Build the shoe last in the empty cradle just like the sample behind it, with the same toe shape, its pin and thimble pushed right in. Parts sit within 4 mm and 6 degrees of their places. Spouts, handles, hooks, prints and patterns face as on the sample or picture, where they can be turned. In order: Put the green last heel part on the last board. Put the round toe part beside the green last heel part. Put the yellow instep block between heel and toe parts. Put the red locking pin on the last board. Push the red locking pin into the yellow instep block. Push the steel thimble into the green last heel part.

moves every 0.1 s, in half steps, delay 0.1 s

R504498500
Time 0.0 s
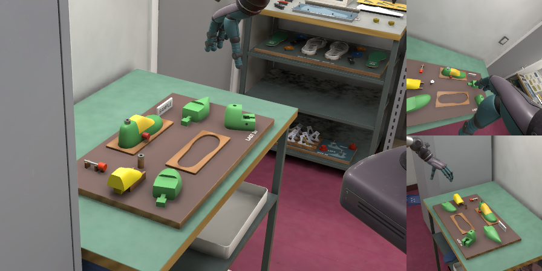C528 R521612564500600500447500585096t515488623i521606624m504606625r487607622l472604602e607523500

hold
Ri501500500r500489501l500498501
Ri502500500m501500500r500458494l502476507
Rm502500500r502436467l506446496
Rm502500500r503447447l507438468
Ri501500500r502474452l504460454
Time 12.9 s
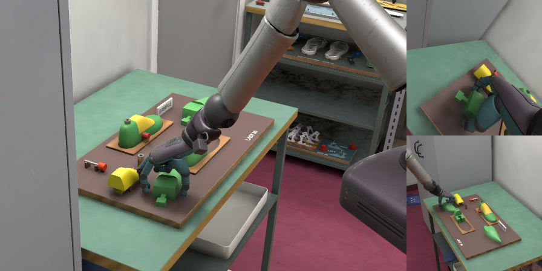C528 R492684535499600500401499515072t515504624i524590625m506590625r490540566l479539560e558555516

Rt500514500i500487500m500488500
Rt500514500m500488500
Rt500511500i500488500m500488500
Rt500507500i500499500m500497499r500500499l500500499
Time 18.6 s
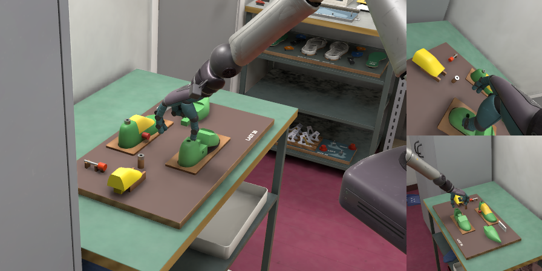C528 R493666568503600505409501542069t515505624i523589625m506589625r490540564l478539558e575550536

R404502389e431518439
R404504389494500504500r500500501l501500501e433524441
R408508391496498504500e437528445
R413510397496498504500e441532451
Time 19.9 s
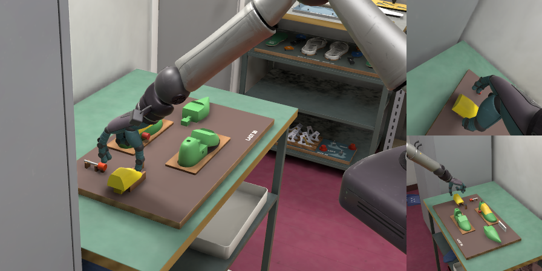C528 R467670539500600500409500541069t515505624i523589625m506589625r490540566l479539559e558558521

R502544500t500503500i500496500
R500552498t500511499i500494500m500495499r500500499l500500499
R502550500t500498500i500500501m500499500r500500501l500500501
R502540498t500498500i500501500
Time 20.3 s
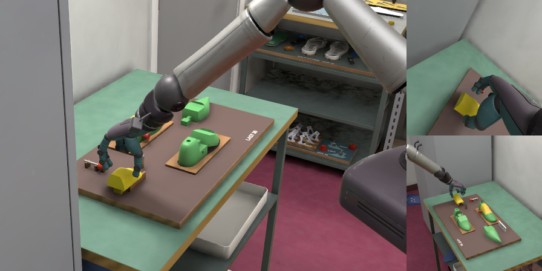C528 R467675539500600500409500541058t515511624i523584625m506584625r490540565l479539559e555561519

Rm500502500l500500501
R504512498
hold
R504500500
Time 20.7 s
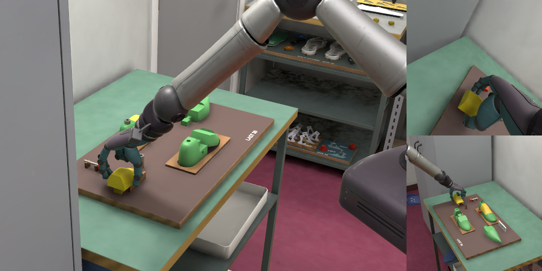C528 R466681539500600500409500541060t515509624i523585625m506584625r490540566l479539560e552564517

hold
hold
Rt500513500i500488500m500488500
hold
Rt500512500i500488500m500488500
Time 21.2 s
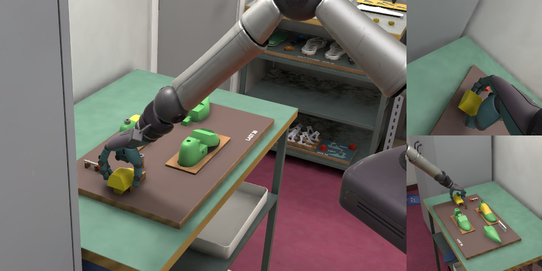C528 R467681539500600500409500541050t515515624i524579625m506579625r490540566l479539560e552564517

Rt500499500i500500501m501500500
Rt501512498i499497500m500496499r500500498l500500498
Rt502525494i499491498m500490497r500500497l500500497
Rt503534490i499485496m499485495l501500497
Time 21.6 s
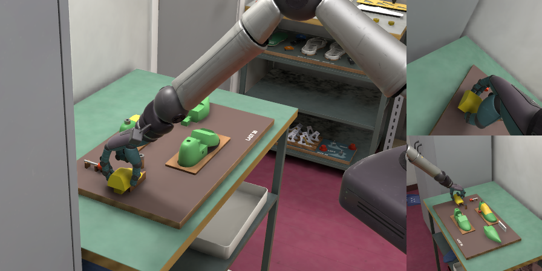C528 R467681539500600500409500541042t515518624i523575626m506576625r490540566l479539559e552564517

Rt503531490r500500497l501501497
R502490500t503533489i498482495m499482494r500500497
R502472500i498482496l500500498
R514452512r500500497l500500498
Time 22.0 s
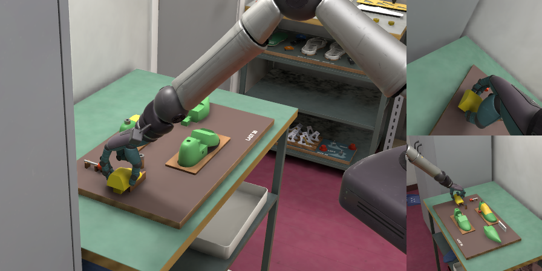C528 R467680539500600500409500541040t515520624i523575625m506575625r491540562l479540556e552564517

R536436532l500500498
R557432557
R577434577t502533489r499501497l500501498
R589442589500502500500
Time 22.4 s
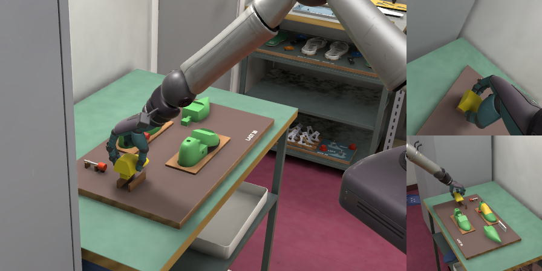C528 R471672544500600500409500541040t516520624i523575625m506575625r491540559l479540554e558558521

R595448595
R597454599r500501499l500501498
R599460601
R601466603
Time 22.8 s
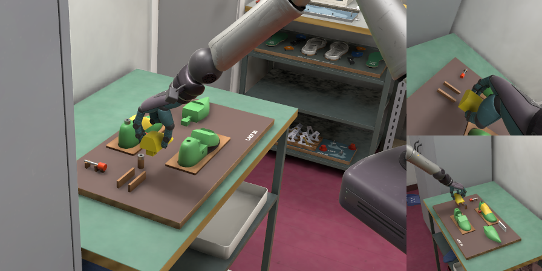C528 R485664558500600500409500542040t515520624i523575625m506575625r490541557l478541551e571551532

R603474603r500501499
R599488601500502500500
R595506595
R579524579
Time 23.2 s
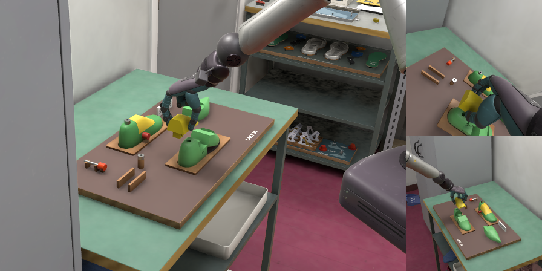C528 R500661574500600500409499542040t515520624i523575625m506575625r490542556l478542551e587549544

R557536555
R534536532
R518524514
hold
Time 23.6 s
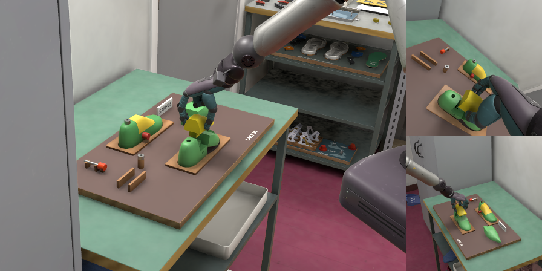C528 R509666583500600500410500543040t515520624i523575625m506575625r490542556l478542551e595553552

hold
hold
hold
R502504500
R500510500500498500500
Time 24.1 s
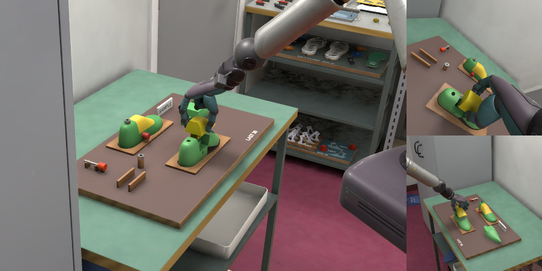C528 R509667583500600500410500543040t515520624i523575625m506575625r490542556l478542551e595553552

R500516496
R498518494
R500518492
R500520494
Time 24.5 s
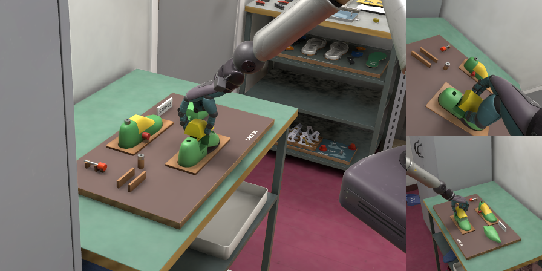C528 R509669583500600500409500542040t515520624i523575625m506575625r490542556l478542551e593554553

R502524494498500498500
R502522498
R504514498
hold
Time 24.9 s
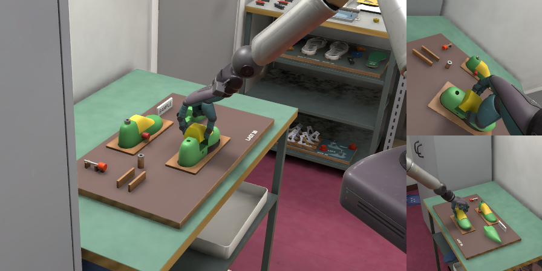C528 R508672583500600500409500542040t515520624i523575625m506575625r490542556l478542551e591555553

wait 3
R504500498
R504496498
R504494498
R504492500
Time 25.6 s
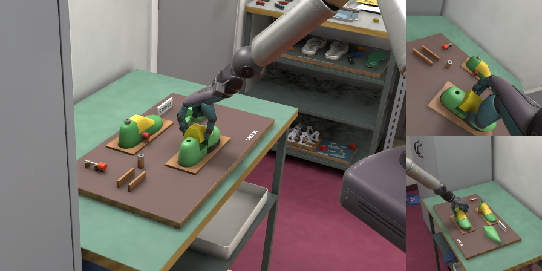C528 R508672582500600500409500542040t515520624i523575625m506575625r490542556l478542551e591555553

hold
hold
hold
hold
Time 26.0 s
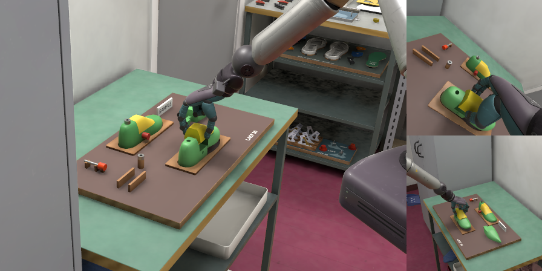C528 R509671582501600499409501542040t515520624i523574625m506575625r490542556l478542551e592555553

R502500498502500500500
R502504498502502502500
R504508496
R504512498
R504516498
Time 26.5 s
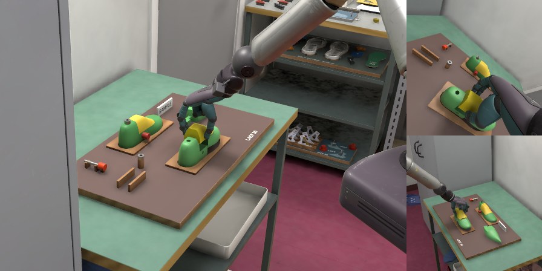C528 R509672582500600500409500542040t514520624i523574625m506575625r490542556l478542551e590554552

R504520498
R504518498
hold
R504514500500500498500
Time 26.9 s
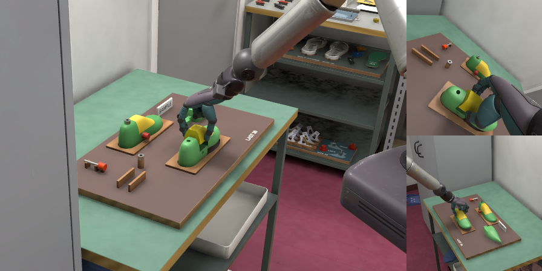C528 R509673582499600501409499543040t515520624i523574625m506575625r490542556l478542551e588555551

hold
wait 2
R506504498
R504496498
R504494498
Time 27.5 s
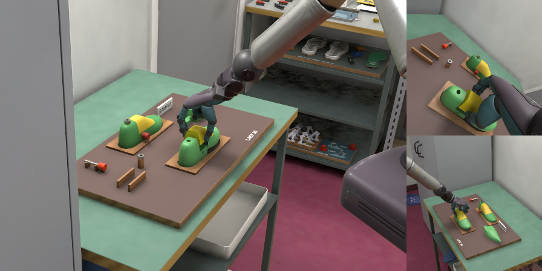C528 R509673582500600501409499542040t514520624i523574625m506575625r490542556l478542551e588555551

R504492498
R506496498
R506502498
R506510500
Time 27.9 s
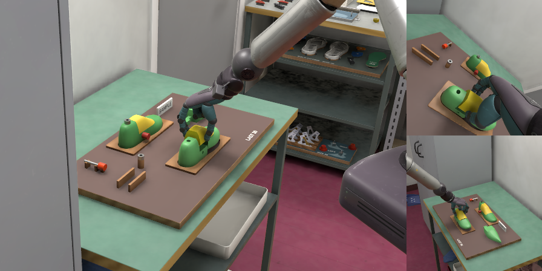C528 R509673582500600500409500543040t514520624i523574625m506575625r490542556l478542551e589554551

R504514500
hold
hold
hold
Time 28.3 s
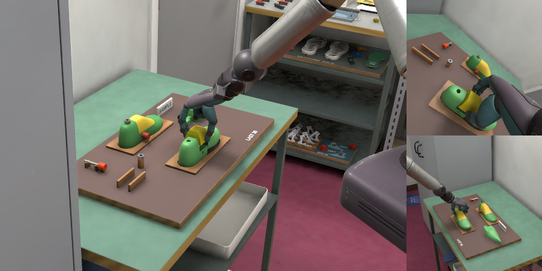C528 R509673582500600501409499542040t514520624i523574625m506575625r490542556l478542551e588555551

hold
hold
hold
R504508500
hold
R502510500
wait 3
R502502500
R502494498
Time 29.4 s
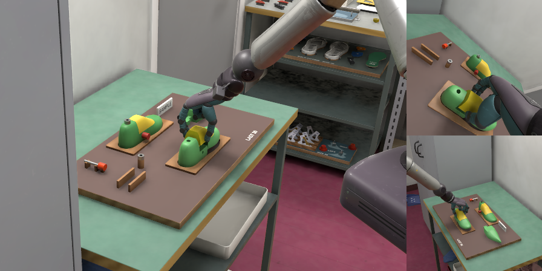C528 R509673582500600501409499542040t514519624i523574625m506574625r490542556l478542551e588555551

hold
R502494498
hold
hold
